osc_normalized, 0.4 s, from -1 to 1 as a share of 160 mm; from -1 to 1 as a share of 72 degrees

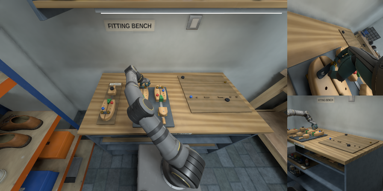R 585 145 61, 0 0 -100, 37 -93 0, 8, tips 15 24 90, 15 52 93, 6 37 53. Base. Head 0 49. Camera 18 160 622, 65 0 -76, 0 -100 0

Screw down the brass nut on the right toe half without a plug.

[0.004, -0.001, 0.001, 0.008, 0.002, 0.619, 0.68, -0.007, -0.020, 0.000, -0.007, 0.023, -0.002, 0.000, 0.000, 0.000, 0.000, 0.000, 0.000, 0.000, 0.000]
